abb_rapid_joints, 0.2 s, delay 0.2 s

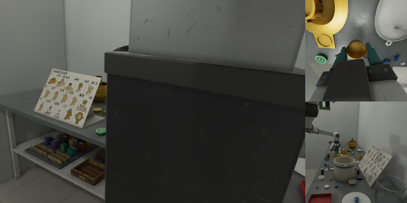R joints -116 66 103 90 -66 -78 6, 523 403 102, 0 0 -100, 26 -97 0, 58. Torso joints 509. Base. Camera -307 -42 469, 86 42 -28, 46 -89 9
MoveAbsJ [-116.2,66.1,103.2,89.8,-65.5,-77.8,6.1], vmax, fine, tool0;
g_MoveTo 57.9;
Set_torso [508.6];
Set_base [0.0,0.0,0.0];

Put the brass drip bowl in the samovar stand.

MoveAbsJ [-116.2,66.1,103.2,89.9,-65.5,-77.8,6.0], vmax, fine, tool0;
g_MoveTo 47.9;
Set_base [53.5,9.5,0.0];
